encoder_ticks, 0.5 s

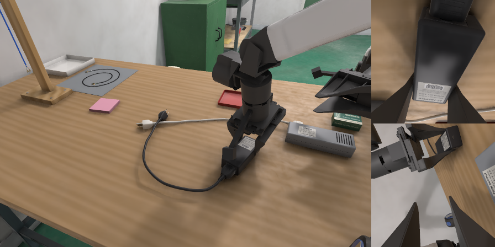R joints 78 -14 158 -36 113 -81, 238 19 123, 56 77 -29, -20 -22 -96, 42. L joints 28 22 101 54 71 -82, 375 114 21, -10 -31 -94, 94 -35 2, 46. Camera 353 539 396, 32 -74 -59, -93 -37 -4
2933,1892,3846,1641,3331,1131,42,2370,2293,3195,2661,2856,1117,46

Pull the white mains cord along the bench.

2933,1892,3846,1641,3331,1131,42,2369,2291,3194,2663,2859,1116,72
